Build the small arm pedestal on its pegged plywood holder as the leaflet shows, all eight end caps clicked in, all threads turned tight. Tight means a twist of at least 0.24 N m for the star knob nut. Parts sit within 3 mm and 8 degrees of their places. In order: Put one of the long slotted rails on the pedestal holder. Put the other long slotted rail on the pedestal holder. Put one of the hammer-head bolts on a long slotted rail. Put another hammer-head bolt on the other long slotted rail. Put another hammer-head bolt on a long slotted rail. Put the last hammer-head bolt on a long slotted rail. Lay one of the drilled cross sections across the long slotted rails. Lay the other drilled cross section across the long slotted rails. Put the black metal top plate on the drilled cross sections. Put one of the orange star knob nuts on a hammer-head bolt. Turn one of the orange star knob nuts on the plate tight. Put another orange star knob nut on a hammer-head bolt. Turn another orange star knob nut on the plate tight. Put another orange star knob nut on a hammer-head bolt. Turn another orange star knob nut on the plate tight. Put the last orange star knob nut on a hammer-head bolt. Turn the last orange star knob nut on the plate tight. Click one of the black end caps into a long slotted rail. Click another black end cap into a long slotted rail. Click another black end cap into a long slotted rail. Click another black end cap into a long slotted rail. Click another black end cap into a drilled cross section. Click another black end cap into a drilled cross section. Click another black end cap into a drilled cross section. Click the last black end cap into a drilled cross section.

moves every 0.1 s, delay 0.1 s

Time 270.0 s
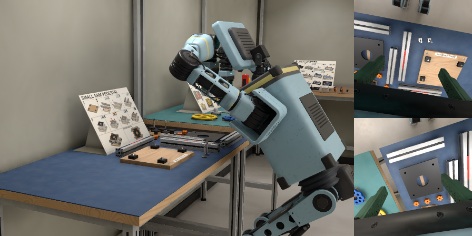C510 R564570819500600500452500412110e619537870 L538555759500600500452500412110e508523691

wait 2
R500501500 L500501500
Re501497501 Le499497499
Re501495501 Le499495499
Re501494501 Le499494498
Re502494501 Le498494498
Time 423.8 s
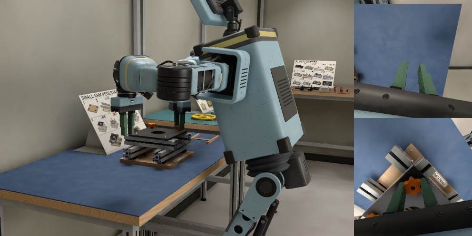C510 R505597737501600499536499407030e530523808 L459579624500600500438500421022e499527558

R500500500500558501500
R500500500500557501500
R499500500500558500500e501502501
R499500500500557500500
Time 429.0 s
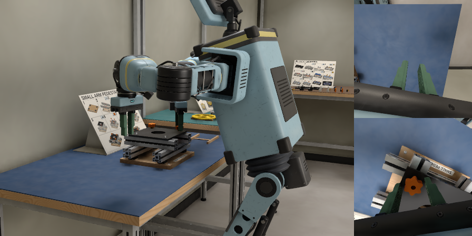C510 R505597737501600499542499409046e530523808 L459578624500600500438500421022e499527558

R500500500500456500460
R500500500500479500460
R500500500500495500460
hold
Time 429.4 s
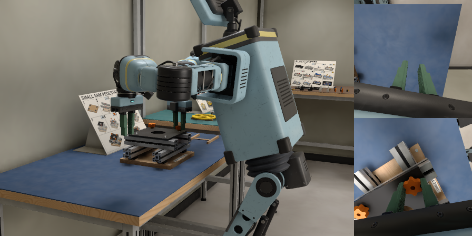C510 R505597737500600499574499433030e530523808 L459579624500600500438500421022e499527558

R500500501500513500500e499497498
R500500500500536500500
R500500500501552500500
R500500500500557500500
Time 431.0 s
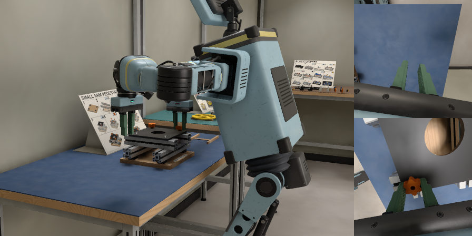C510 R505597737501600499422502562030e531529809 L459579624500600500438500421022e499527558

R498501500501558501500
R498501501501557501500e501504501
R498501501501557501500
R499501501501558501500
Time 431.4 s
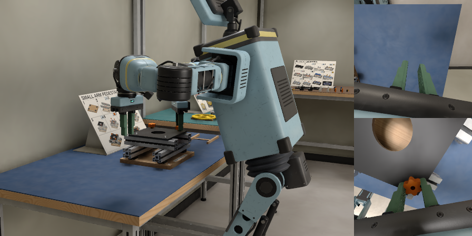C510 R505597737501600499509501600030e532531809 L459578624500600500438500421022e499527558

R499501501501558501500
R499501501501557501500e500504500
R499501502501558501500
R499501502501557500500
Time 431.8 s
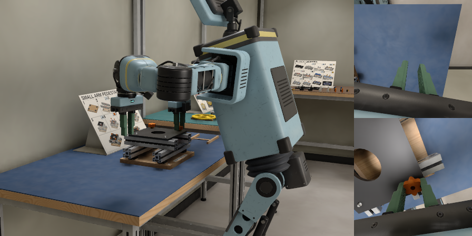C510 R505597737500600498576501565030e532534810 L459579624500600500438500421022e499528558

R499501502501544500500
R499501501501521500500
hold
hold
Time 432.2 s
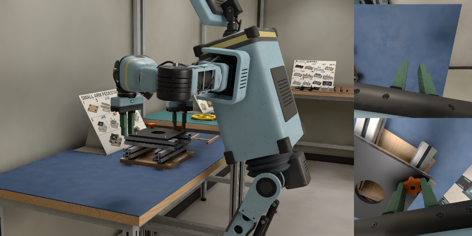C510 R505597737501600498595500531030e533536810 L459578624500600500438500421022e499528558

R500501501501500501516
hold
hold
R500500500
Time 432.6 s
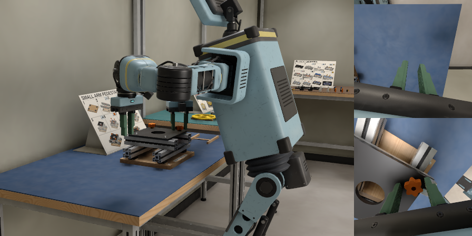C510 R505598737500600499595500530046e533536810 L459579624500600500438500421022e499528558

R500500500500496500500
R500500500500476500500e499494499
R500500500500454500500
R500499500500444500500
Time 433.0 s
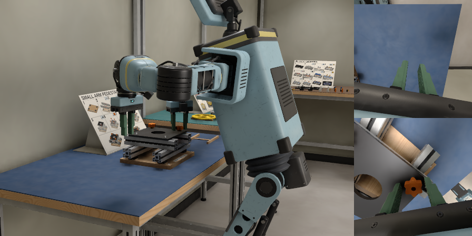C510 R505598737500600499578501562046e532534810 L459578624500600500438500421022e499527558

R500500500500443499500
R500500500500443500500e498492499
R500500500500443500500
R500499500500442500500
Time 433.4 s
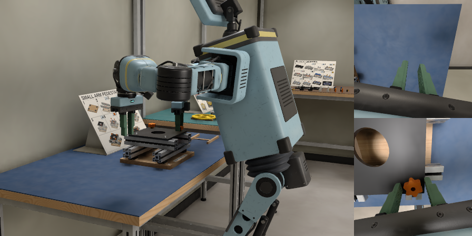C510 R505598737500600499503501600046e532532809 L459579624500600500438500421022e499528558

R500500500500442500500e499493499
R500500500500443500500
R500500500500444500500
R500501500500443500500e499494499
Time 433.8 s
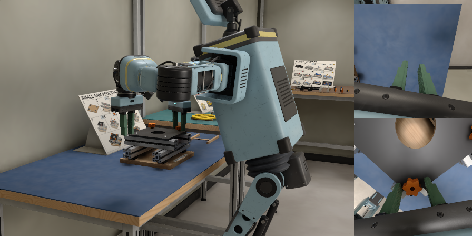C510 R505598737500600499425500566046e531529809 L459579624500600500438500421022e499528558

R500500500500443500500
R500499500500443499500
R500500500500443499500
R500500500500443500500e499494499
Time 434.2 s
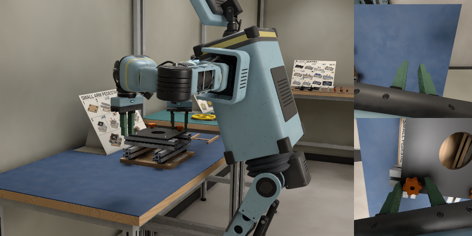C510 R505598737500600499403500475046e531527809 L459579624500600500438500421022e499528558

R500500500500442500500
R500500500500443500500
R500500500500443500500e500494499
R500500500500443499500
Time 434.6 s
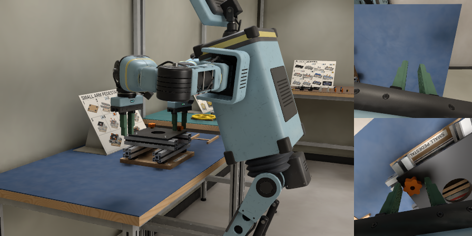C510 R505598737500600499447499415046e531525809 L459578624500600500438500421022e499528558

R500500500500442499500
R500500500500443500500e499496499
R500499500500443500500
R500500500500443500500
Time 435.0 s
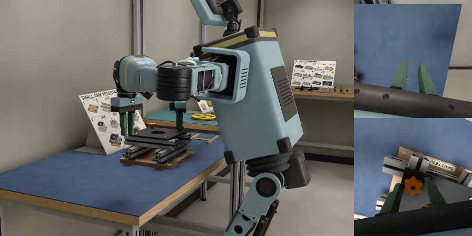C510 R505598737500600499532499405046e530523808 L459579624500600500438500421022e499528558

R500500500500447500460e499495499
R500500500500467500460
R500500500500489500461
hold
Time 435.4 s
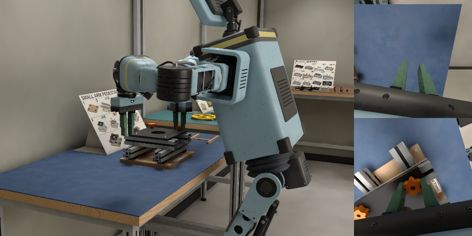C510 R505598737500600499574499433030e530522808 L459579624500600500438500421022e499528558

R500500501500504500500
R500500500500525500500
R499500500500546500500
R499500500500555500500e500502500
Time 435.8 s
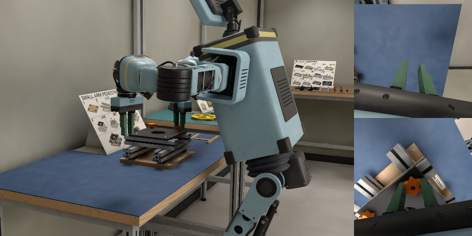C510 R505598737500600499546499411030e530523808 L459578624500600500438500421022e499528558

R500500500500557500500
R500500500500557500500
R500500500500558500500
R499500500500558501500e501503501
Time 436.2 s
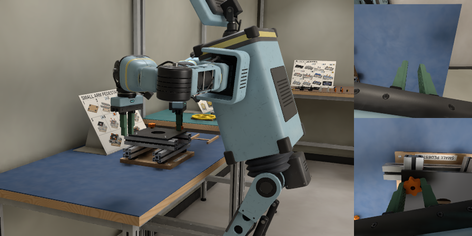C510 R505598737501600499452500412030e530525808 L459579624500600500438500421022e499528558

R499500500500558501500
R499500500500557501500
R499500500500557501500e501504501
R499500500500557501500
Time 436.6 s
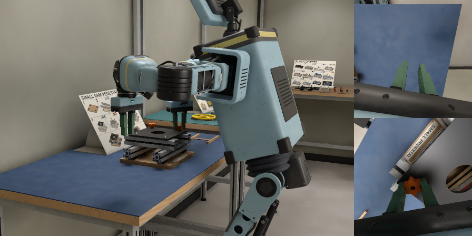C510 R505598737501600499402501481030e531527809 L459579624500600500438500421022e499528558

R499500500500558501500
R499500500500557501500e501504501
R498500500501557501500
R498500500501558501500
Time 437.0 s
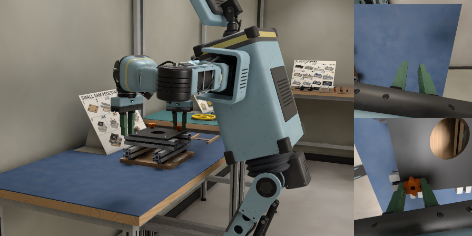C510 R505598737501600499416502554030e531529809 L459579624500600500438500421022e499528558

R498500500501557502500
R499500501501557502500e502503501
R498500501501557501500
R498500501501557501500
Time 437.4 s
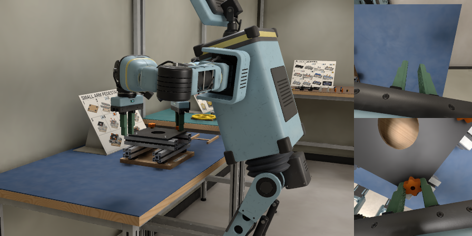C510 R505598737501600498487502599030e532531809 L459578624500600500438500421022e499527558

R498500501501558501500e500505500
R498500501501558500500
R498500501502557500500
R498500501501558500500e499504498
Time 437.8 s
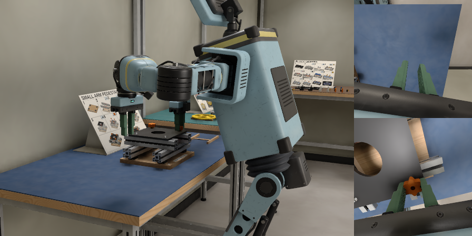C510 R505598737500600498575501567030e532535810 L459578624500600500438500421022e499528558

R498500501501554499500
R499500501501534499500
R499500501501514500500
hold
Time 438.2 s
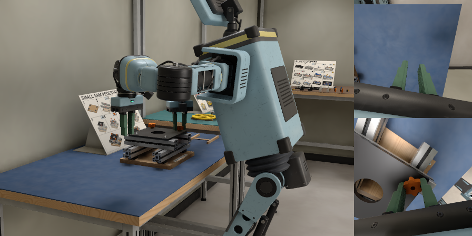C510 R505598737500600499594500533030e532536809 L459578624500600500438500421022e499527558

hold
R499500501500503500516
hold
hold
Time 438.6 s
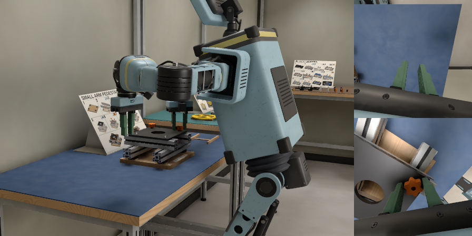C510 R505598737500600499595500531046e532536810 L459579624500600500438500421022e499527558

hold
R500498500
R500490500
R500482501500499500500
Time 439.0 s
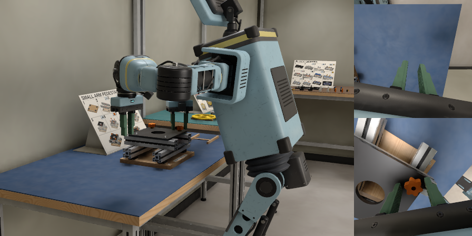C510 R505596737500600499595500531046e532535810 L459579624500600500438500421022e499527558

R500480510500492500500
R501483521500484500500
R501492538500478500500
R501500553500474500500
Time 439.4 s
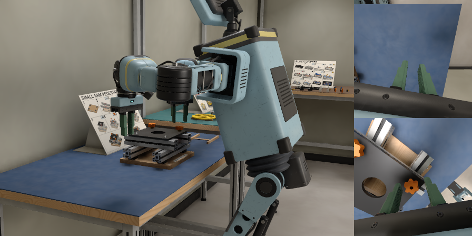C510 R505589747500600499586500550046e540530816 L459579624500600500438500421022e499527558

R501507560500475499500e547497529
R501511561500478499500e546498523
R501512560500480500500
R501512559501482501500
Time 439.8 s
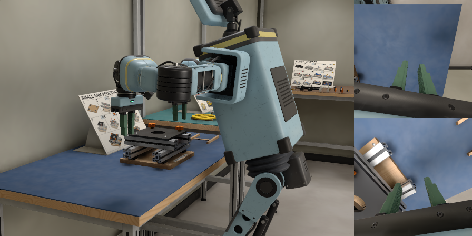C510 R505594777500600499561500579046e561530827 L459578624500600500438500421022e499527558

R501515560501483500500
R501515560500483500500
R501516559500483500500
R501517559500483500500e521500503
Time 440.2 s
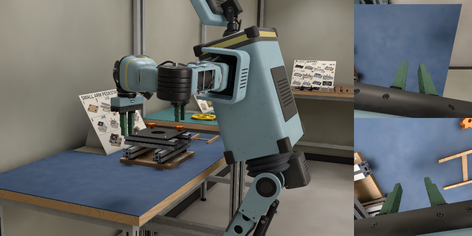C510 R506600800500600499542500591046e576532830 L459579624500600500438500421022e499527558

R500517559500483500500
R500518559501483501500
R501521557501483501500
R500520555500484500500
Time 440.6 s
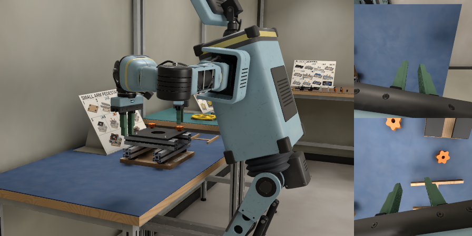C510 R506609826500600500518500598046e581534831 L459579624500600500438500421022e499527558

R500519547500488500500
R500517535501492501500
R500510519
R499502505500499500500
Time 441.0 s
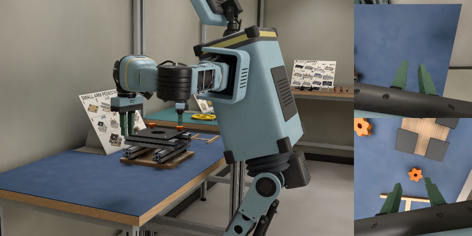C510 R506615842500600500505500600046e579536830 L459579624500600500438500421022e499527558

hold
hold
hold
hold
R499513501
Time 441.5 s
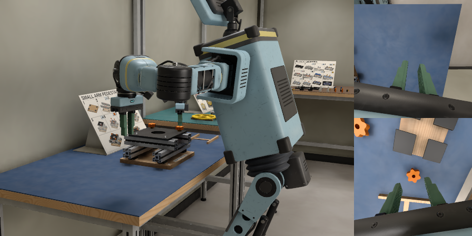C510 R506615842500600500505500600046e579536830 L459579624500600500438500421022e499527558

R498526501
R499531501e491509498
R499526501
R499514500501500501500
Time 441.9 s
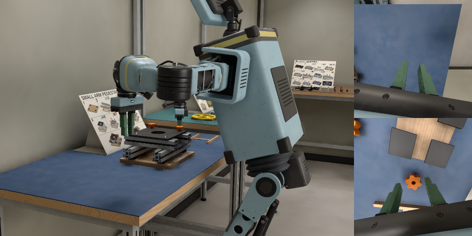C510 R506626842500600500505500600046e575540829 L458579624500600500438500421022e499528558

R500504500
hold
R500500500500500500460
R500500500500500500460
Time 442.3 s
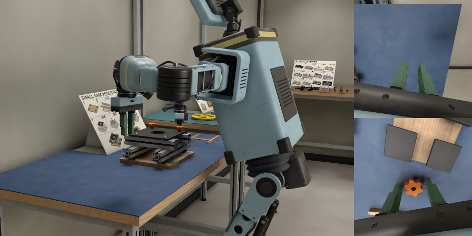C510 R506628842499600500505500600045e575541829 L459578624500600500438500421022e499528558

R500500500500500500462
hold
hold
hold
R500490500
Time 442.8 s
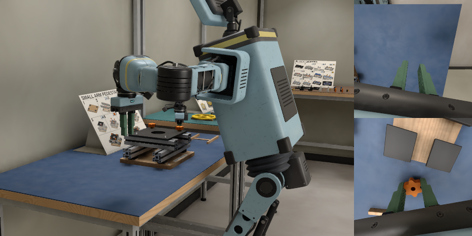C510 R506628842500600500505500600030e575541829 L459579624500600500438500421022e499528558

R500480499500498500500
R499474493500492500500
R498474485500484499500
R496474477500472499500
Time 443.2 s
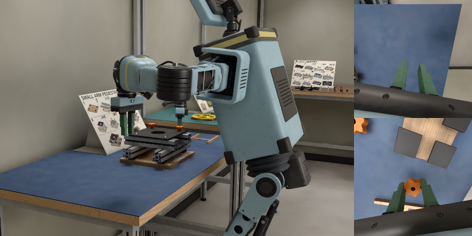C510 R505618839499600501492499600030e578537830 L459578624500600500438500421022e499528558

R494476470499461500500
R492476464499455500500e496490500
R490476460500453499500e490489499
R486476454500451500500e484491498
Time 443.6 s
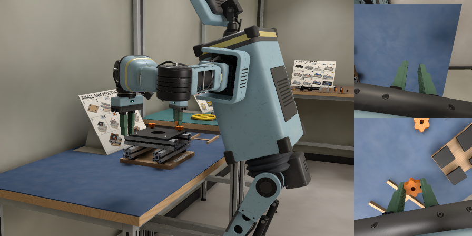C510 R502607824499600500433499574030e577532830 L459578624500600500438500421022e499527558

R484477450500451499500e480493497
R482476448500453499500e474493495
R481477446499455500500e469492493
R480480445499457500500e465492490
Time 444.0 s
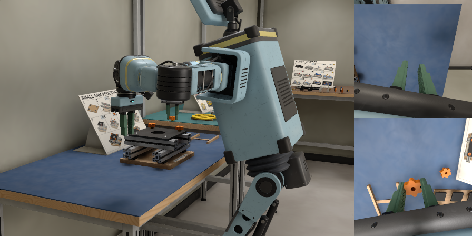C510 R494597801499600500401499511030e566529828 L459579624500600500438500421022e499528558

R479482445500458500500
R476482445500458500500
R476485445500459499500
R476487445500460499500
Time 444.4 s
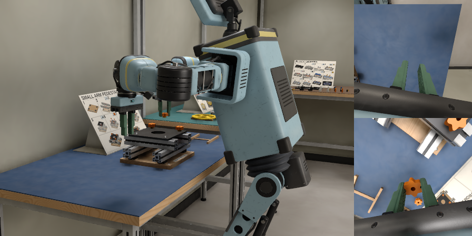C510 R483588773500600500418500442030e547527821 L459579624500600500438500421022e499528558

R475488445500459500500e456493470
R474491446499459500500e458493467
R473493445499459500500
R473496445500457500500
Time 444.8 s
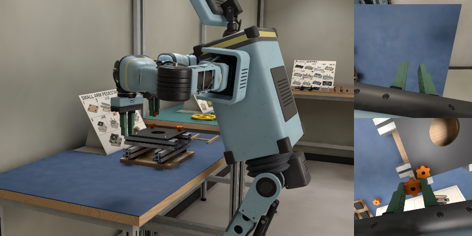C510 R473585752501600499461500408030e528524806 L459579624500600499438500421022e499528558

R473499445500455500500
R473504446500456500500
R474509447499459501500
R478513455499469501500
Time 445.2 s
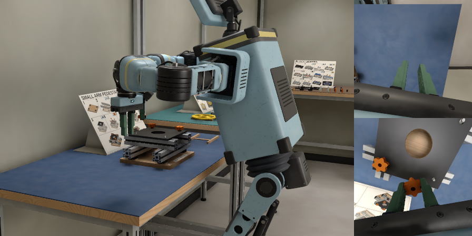C510 R460587725501600499531499405030e513526785 L459579624500600500438500421022e499528558

R484514466500481501500
R492509482500491501500
R498504496
R500501501
